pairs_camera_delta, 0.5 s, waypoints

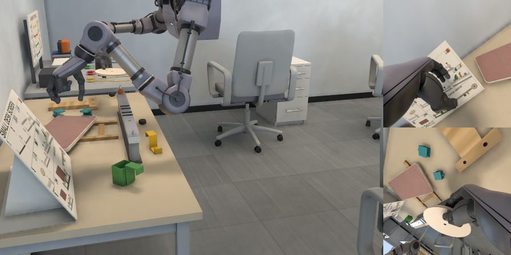R -405 -272 1886, 39 35 -85, -10 93 34, 2, tips 14 46 123, 22 64 123, 5 63 125, -12 42 56, -28 40 51. L -385 -93 1286, 1 94 34, 97 -9 21, 52, tips 15 -13 124, 24 -80 125, 5 -81 126, -11 -40 66, -27 -37 60. Base. Camera 1336, -1 -94 -34

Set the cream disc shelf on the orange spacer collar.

R: position x=+31 y=+43 z=-9 rotation rx=-0.4 ry=-8.2 rz=-2.9 grip=-2 thumb thumb_x=+4 thumb_y=+22 thumb_z=-11 index index_x=+0 index_y=-7 index_z=-2 middle middle_x=+0 middle_y=-13 middle_z=-5 ring ring_x=+0 ring_y=+0 ring_z=+0 little little_x=+0 little_y=-1 little_z=+1 | L: position x=+0 y=+0 z=+0 grip=+1 thumb thumb_x=+0 thumb_y=+0 thumb_z=+0 index index_x=+0 index_y=+0 index_z=+0 middle middle_x=+0 middle_y=+0 middle_z=+0 ring ring_x=+0 ring_y=+0 ring_z=-1 little little_x=+0 little_y=+0 little_z=+0 | base forward=+0 left=+0 turn_left=+0.0
